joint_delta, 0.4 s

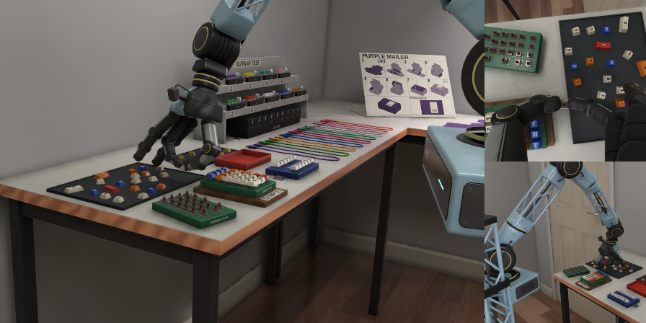R joints 36 37 14 111 24 36 -19, 658 -168 45, 15 34 -93, 91 -42 -2, 10, tips 0 -19 158, 30 109 168, 0 15 160, -30 111 168. Torso joints 454. Camera 286 900 340, 21 -95 -24, -97 -23 4

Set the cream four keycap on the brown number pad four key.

R493515518473430566414490t500502499i500500500m500497498r500499500
